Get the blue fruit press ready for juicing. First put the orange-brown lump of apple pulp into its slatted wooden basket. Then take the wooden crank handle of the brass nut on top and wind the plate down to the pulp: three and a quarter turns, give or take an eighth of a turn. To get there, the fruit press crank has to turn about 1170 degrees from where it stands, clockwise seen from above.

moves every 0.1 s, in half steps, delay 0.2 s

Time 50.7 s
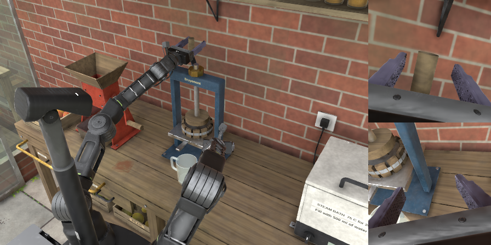C536 R529732530518557580598500479087e504658399 L507654625563483576577501436079e411695515

hold
R498498499 L486500488e477518512
L471500472
L450498460
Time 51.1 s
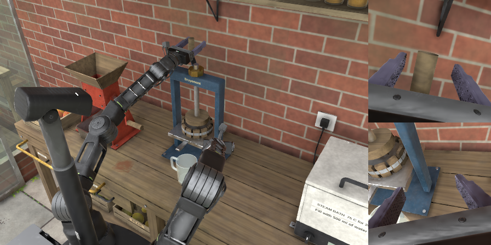C536 R529732530518557580598500479087e504657399 L507654625563483576577501436079e411698517

L435496449
L427500471
L427502508
L432504539
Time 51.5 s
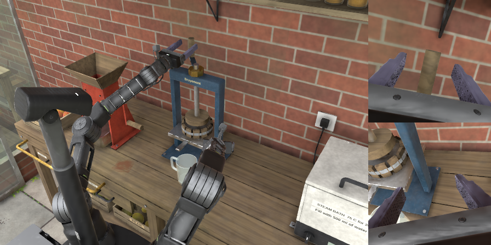C536 R528732530518557580598500479087e504657399 L496654617563482576577501437079e393701520

L437504554
L468504552
L509500545
L542494528
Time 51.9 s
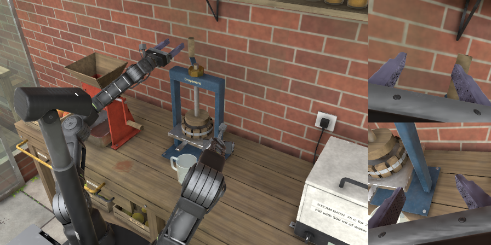C536 R528732530518557580598500479087e504658399 L481655627563483576577501436079e383699519

L555494513500500500500
L562498498500504500500
L566496488500508500500
L572496475500510500500
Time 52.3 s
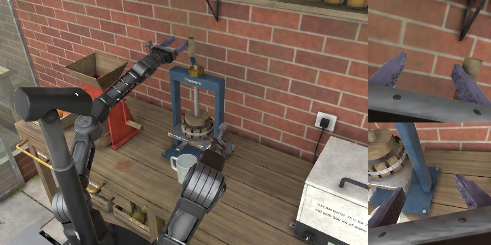C536 R529732530518557580598500479087e504657399 L490655633563482575577501436079e397696518

L574496464500512500500
L572496451500514500500
R500498494 L559496450501514498500
L544500461501512498500
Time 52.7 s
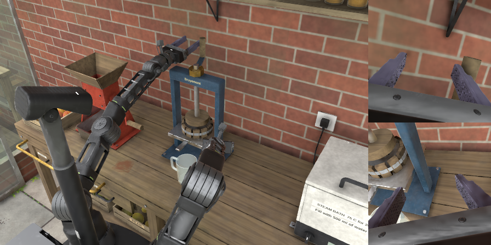C536 R528732530518557580598499479087e504657399 L505655630567483572573500432079e413700517

R497500500 L532504472503510497500
L524502476503510497500
L517502480503508500500
L512500484503506500500
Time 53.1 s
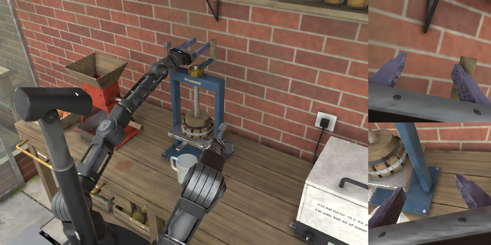C536 R528732530518557580598500479087e504657399 L514655624572480566568500426079e419701515

L508500488
L496496489
L484496488499502502500
L479492479493504508500
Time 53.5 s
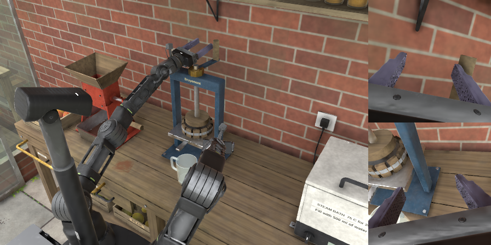C536 R528732530518557580598500479087e504657399 L517655622574479564565501424079e420703515

L479488466488504514500
L491486452486498517500
L502492446486492517500
L516498445490484512500
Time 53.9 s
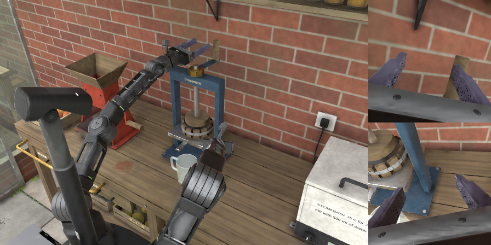C536 R528732530518557580598500479087e504657399 L513654617577488563564500423079e410699517

L526502449493478508500
L536502455496474502500
L545502460498468499500
L550500469504466495500
